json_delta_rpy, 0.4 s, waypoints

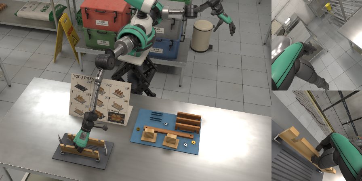R -36 -885 899, -29 -6 -96, 13 -99 2, 1, tips 16 35 124, 16 57 125, 6 45 62, -10 43 56, -22 42 51. L 573 90 1275, 0 0 -100, -100 0 0, 96, tips 15 12 123, 21 -106 124, 4 -106 125, -13 -107 122, -28 -104 102. Base. Camera 612 -1699 2330, -25 68 -69, 93 36 1

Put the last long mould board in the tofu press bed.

{"right": {"position": {"x": -2.0, "y": -1.0, "z": -15.9}, "rotation": {"roll": 0.7, "pitch": 0.2, "yaw": 0.5}, "grip": 0.00, "thumb": {"thumb_x": 1.4, "thumb_y": 10.1, "thumb_z": -3.1}, "index": {"index_x": 1.8, "index_y": -9.8, "index_z": -2.8}, "middle": {"middle_x": 0.0, "middle_y": 0.0, "middle_z": -0.2}, "ring": {"ring_x": -0.1, "ring_y": 0.3, "ring_z": 0.0}, "little": {"little_x": 0.4, "little_y": 0.0, "little_z": -0.1}}, "left": {"position": {"x": 0.3, "y": 0.2, "z": -0.2}}, "base": {"forward": 0.0, "left": 0.1, "turn_left": 0.0}}
